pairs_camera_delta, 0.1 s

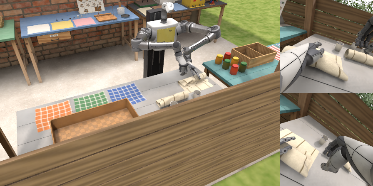R 368 -181 1883, 0 78 62, 42 57 -71, 32, tips 15 26 134, 25 75 135, 6 75 135, -11 76 131. L 442 -158 2013, -47 88 -11, -78 -35 51, 40, tips 30 -104 101, 29 -155 104, 5 -166 110, -18 -157 105. Base. Camera 1188, 0 -78 -62

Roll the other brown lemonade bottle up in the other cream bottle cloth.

R: position x=+0 y=+0 z=+0 thumb thumb_x=+0 thumb_y=+0 thumb_z=+0 index index_x=+0 index_y=+1 index_z=+0 ring ring_x=+0 ring_y=+0 ring_z=+0 | L: position x=+4 y=+8 z=-4 rotation rx=+0.2 ry=-0.6 rz=+0.5 grip=+1 thumb thumb_x=+0 thumb_y=+0 thumb_z=+1 index index_x=+0 index_y=+0 index_z=+0 middle middle_x=+0 middle_y=+0 middle_z=+0 ring ring_x=-4 ring_y=+2 ring_z=+3 | base forward=+0 left=+0 turn_left=+0.0
